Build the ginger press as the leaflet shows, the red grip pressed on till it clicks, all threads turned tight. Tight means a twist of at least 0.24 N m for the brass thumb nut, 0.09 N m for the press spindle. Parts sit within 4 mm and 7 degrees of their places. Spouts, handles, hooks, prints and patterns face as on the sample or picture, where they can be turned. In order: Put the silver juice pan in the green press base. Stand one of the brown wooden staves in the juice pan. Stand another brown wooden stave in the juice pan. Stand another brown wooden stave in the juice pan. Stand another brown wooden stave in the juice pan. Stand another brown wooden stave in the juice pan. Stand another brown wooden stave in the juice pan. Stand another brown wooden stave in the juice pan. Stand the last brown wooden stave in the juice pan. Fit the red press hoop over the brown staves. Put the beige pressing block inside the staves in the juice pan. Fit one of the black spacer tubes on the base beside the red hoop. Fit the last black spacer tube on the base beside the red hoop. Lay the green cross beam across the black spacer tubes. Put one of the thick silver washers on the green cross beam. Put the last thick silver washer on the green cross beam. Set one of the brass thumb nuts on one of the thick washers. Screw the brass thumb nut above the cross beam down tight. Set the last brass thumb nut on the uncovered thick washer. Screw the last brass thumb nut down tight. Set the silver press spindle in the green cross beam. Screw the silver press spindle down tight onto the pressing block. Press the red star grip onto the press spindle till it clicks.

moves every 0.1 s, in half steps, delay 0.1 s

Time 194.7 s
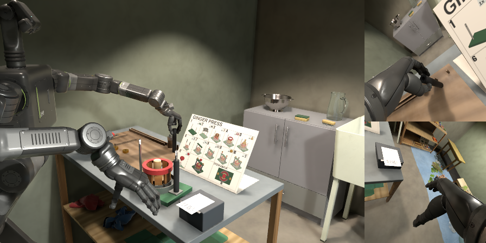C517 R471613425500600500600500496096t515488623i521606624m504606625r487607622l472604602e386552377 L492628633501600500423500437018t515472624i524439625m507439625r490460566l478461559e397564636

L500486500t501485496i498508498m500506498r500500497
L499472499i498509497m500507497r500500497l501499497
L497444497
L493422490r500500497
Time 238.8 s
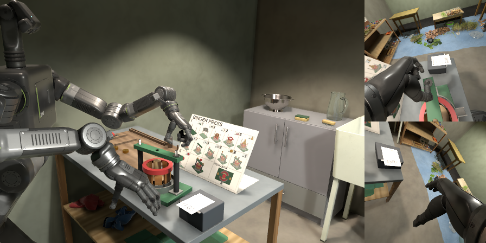C517 R471613425500600500600500496096t515488623i521606624m504606625r487607622l472604602e386552377 L497603517481593470412497547025t516481606i517426608m506456573r490459563l478459557e424592579

L454474580504490498500m500500501l500501501e475512573
L441504605506488497500r500500502
L432528617506486500500
L429530623506486500500r500501501l501500501
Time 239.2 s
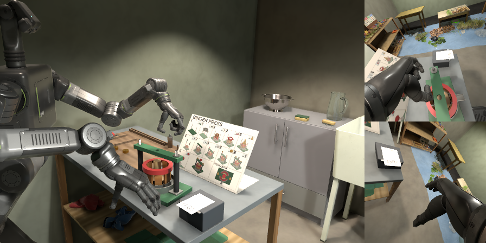C517 R471613425500600500600500496096t515488623i521606624m504606625r487607622l472604602e386551377 L489599533485595471409498540024t516481606i517426608m506456574r490459565l478460558e419593591

L431532622507488498500
L431534622507488498500l501500501
L431534622507486498500l500501501
L431534622507486498500
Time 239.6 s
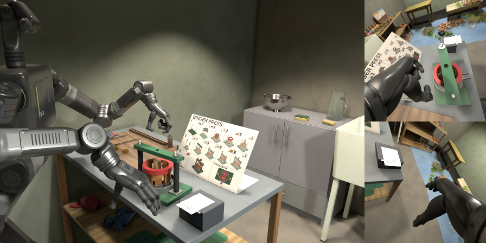C517 R471613425500600500600500496096t515488623i521606624m504606625r487607622l472604602e386551377 L475606557489596474405498532024t516481606i517426608m506456574r490460566l479460559e403601609

L431534625507486498500
L431532625507488498500
L431532622507486498500e383492562
L431532622507486498500
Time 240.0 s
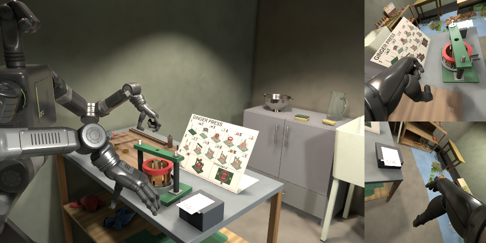C517 R471613425500600500600500496096t515488623i521606624m504606625r487607622l472604602e386551377 L461613581493597478403498522024t516481606i517426608m506456574r490460566l478461560e381602625

L432534620506486500500
L433532622507486498500
L435532620507486498500e387472525
L435532620507486498500e397480509
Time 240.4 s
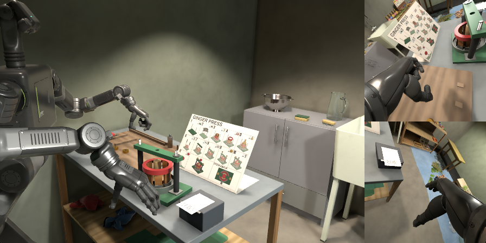C517 R471613425500600500600500496096t515488623i521606624m504606625r487607622l472604602e386552377 L448619605497598482401499512024t516481606i517426608m506456574r490460566l478461560e357597635

L433534619507486501500e408490495
L433534622509486503500e419496486
L433534622507486501500
L433536622507486501500
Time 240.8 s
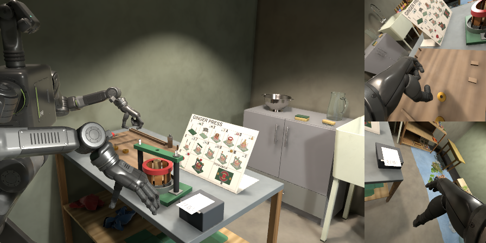C517 R471613425500600500600500496096t515488623i521606624m504606625r487607622l472604602e386551377 L433626633499599487400499501024t516481606i517426608m506456574r490460566l478461560e334595633

L433534619507486501500
L436534619509486503500
L435534620507486501500
L435534620507486501500
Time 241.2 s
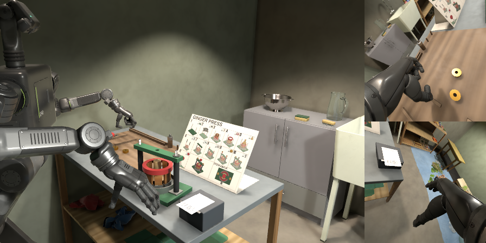C517 R471613425500600500600500496096t515488623i521606624m504606625r487607622l472604602e386551377 L421632654499600491400499493024t516481606i517426608m506456574r490460566l478461560e327596630

L433534619507486501500
L436532619510486501500
L436532619510486501500
L438534617509486503500
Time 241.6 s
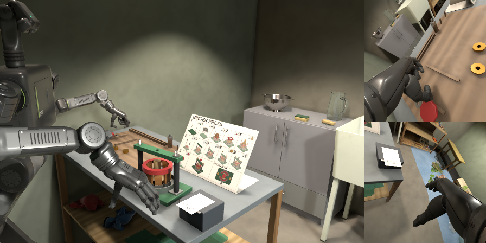C517 R471613426500600500600500496096t515488623i521606624m504606625r487607622l472604602e386551377 L405640681500600496402499482024t516481606i517426608m506456574r490460566l478461560e325596629

L447540602507488501500
L459546580506490500500
L477544547
L491534521
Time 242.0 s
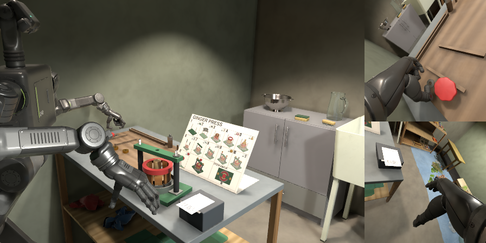C517 R471613426500600500600500496096t515488623i521606624m504606625r487607622l472604602e386551377 L397648697500600499403500476024t516481606i517426608m506456574r490460566l478461560e328595631

L500518506
L501506499501498501500
hold
L501498499
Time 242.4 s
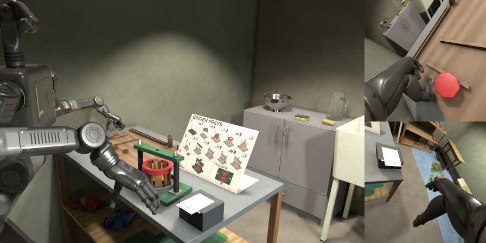C517 R471613426500600500600500496096t515488623i521606624m504606625r487607622l472604602e386551377 L396651698500600500403500475024t516481606i517426608m506456574r490460566l478461560e330596631

hold
L503504500
L504512498
L504524498
L504534498
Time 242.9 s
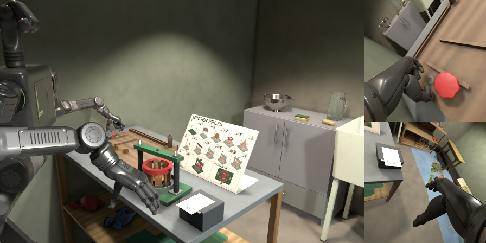C517 R471613426500600500600500496096t515488623i521606624m504606625r487607622l472604602e386551377 L396652698500600500403500475024t516481606i517426608m506456574r490460566l478461560e330596631

L503536500
L503528500
L503514500
hold
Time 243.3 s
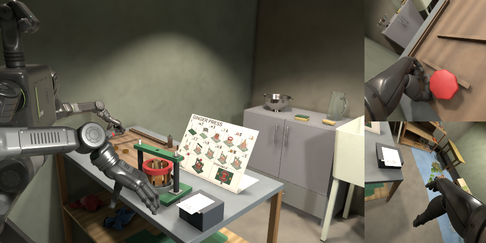C517 R471613426500600500600500496096t515488623i521606624m504606625r487607622l472604602e386551377 L396659698500600500403500475024t516481606i517426608m506456574r490460566l478461560e333599630

L501502499
Li499499500
Li499499501
Lt501498500i500502501
Lt501496500i500504501
hold
Lt500497500i500505500
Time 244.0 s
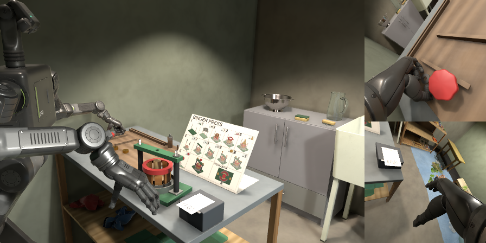C517 R471613425500600500600500496096t515488623i521606624m504606625r487607622l472604602e386551377 L397659698500600500403500475022t517479606i517428607m506456574r490460566l478461560e333599630

Lt500497500i500505500
hold
Lt500497500i500504501
Li501504501
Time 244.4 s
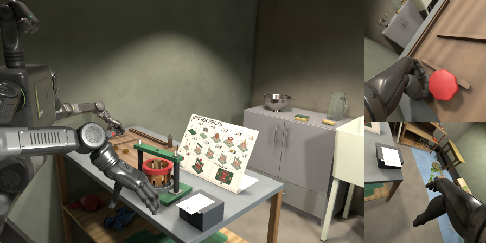C517 R471613426500600500600500496096t515488623i521606624m504606625r487607622l472604602e386551377 L397659698500600500403500475016t517475606i517433607m506456574r490460566l478461560e334599630

Li500502500
Lt500500499l501500499
Lt501498499i500502499m500500497r500500497l501500497
L500498500
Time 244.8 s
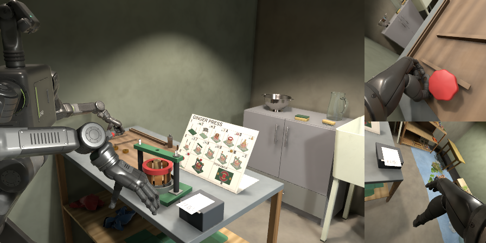C517 R471613425500600500600500496096t515488623i521606624m504606625r487607622l472604602e386551377 L397659698500600500403500475014t516474606i518435607m506456574r490460566l479461560e333599630

L500494500t501496499i501504499m500500497r500500497
L501482499m500500497r500500497l501500497
L503466497i501505499m500500497
L505442491500502500500m500500497r500500497
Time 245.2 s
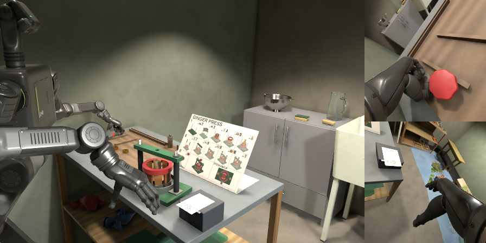C517 R471613426500600500600500496096t515488623i521606624m504606625r487607622l472604602e386551377 L396658698500600500403500475013t517473607i518435608m506456570r490460562l479461557e333598630

L511422480500504500500m500500497r500500497l500499498
L522418451500508500500e458480498
L534426421500512500500t500497499i500503499m500500497r500499498
L544438393500514500500m500499498l500499499
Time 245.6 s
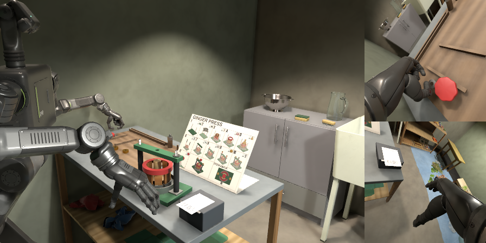C517 R471613426500600500600500496096t515488623i521606624m504606625r487607622l472604602e386552377 L398645694500600500403500477008t518471605i519439606m506456567r490460559l479460553e327595631

L550444381500516500500t500497501i500503501m500500508r500500507l500501506
L551448374500518500500t500497502i500503502
L548452386500516500500t500496501l500501506
L531472430497510500500t500496500i501504500
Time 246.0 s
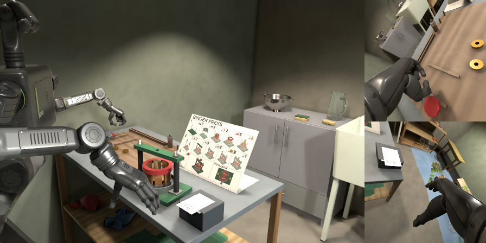C517 R471613425500600500600500496096t515488623i521606624m504606625r487607622l472604602e386552377 L408632669500600501401500489003t518467606i518442608m506457573r491460565l479461558e320595627

L514490474497504500500t500496500i501505500
Li501505500
Lt500497500i500504500
L500502506t500505500i499491500
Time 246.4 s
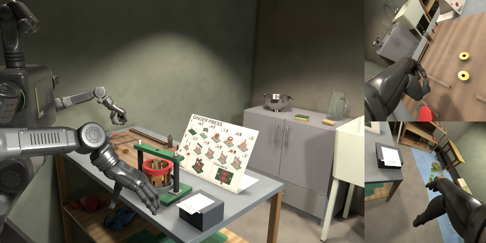C517 R471613425500600500600500496096t515488623i521606624m504606625r487607622l472604602e386552377 L411630663500600500400500492000t518463607i519447608m506456574r491460566l479461560e320595627

L493508516500498500500t500511501i498484500
L485520536500494500500t499516500i497480499
L474534561500492500500t499512499i498485500
L466544584500490500500t499509500
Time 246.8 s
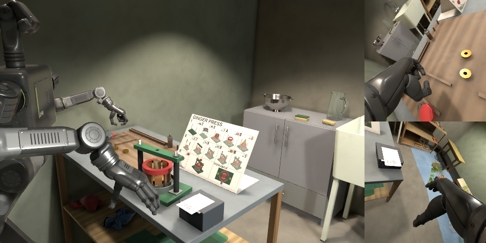C517 R471613425500600500600500496096t515488623i521606624m504606625r487607622l472604602e386552377 L409632666500600500400500490012t518472607i518434608m506456574r491460566l479461560e320595627

L461550596500488500500t499505500
L460552597500486500500
L462550591500488500500
L468542580501490501500
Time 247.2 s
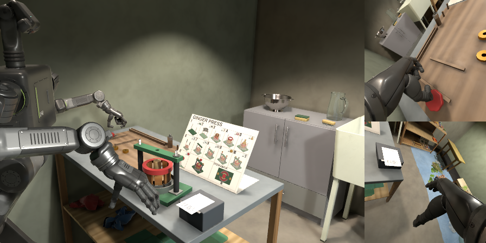C517 R471613426500600500600500496096t515488623i521606624m504606625r487607622l472604602e386552377 L401641684500600499402500483025t516481607i516425608m506456574r491460566l479461560e323596628

L477530558501492501500
L487516534
L495506514
hold
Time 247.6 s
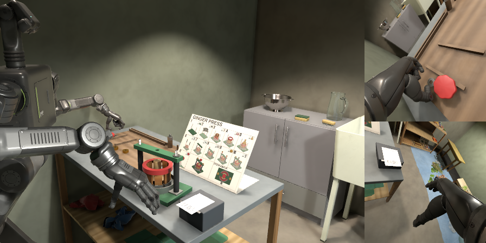C517 R471613426500600500600500496096t515488623i521606624m504606625r487607622l472604602e386552377 L396648696500600499403500477026t516481607i516425608m506456574r491460566l479461560e328596631

hold
hold
hold
L503500497
L506500497
